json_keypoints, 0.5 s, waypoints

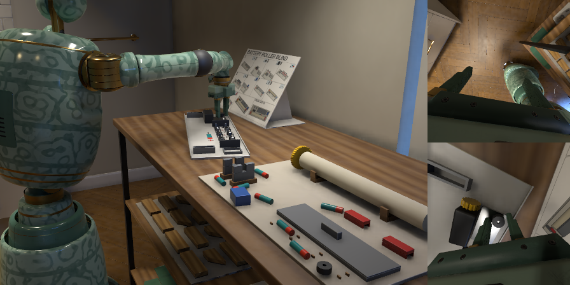R 668 -274 30, 0 0 -100, 98 -20 0, 33. L 361 381 128, 0 0 -100, 0 -100 0, 110. Base. Camera -755 -1254 442, 78 56 -30, 58 -81 -1
{"right": {"points": [667.8, -273.4, 149.8, 641.9, -268.1, 29.7, 694.2, -278.9, 29.8]}, "left": {"points": [361.1, 381.3, 248.2, 361.0, 316.4, 128.1, 361.1, 446.4, 128.2]}, "base": [0.0, 0.0, 0.000]}

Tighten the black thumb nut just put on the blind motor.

{"right": {"points": [667.3, -272.8, 149.7, 651.8, -294.3, 29.7, 683.1, -251.1, 29.7]}, "left": {"points": [361.1, 381.4, 248.2, 361.0, 316.5, 128.1, 361.0, 446.5, 128.2]}, "base": [0.0, 0.2, 0.000]}
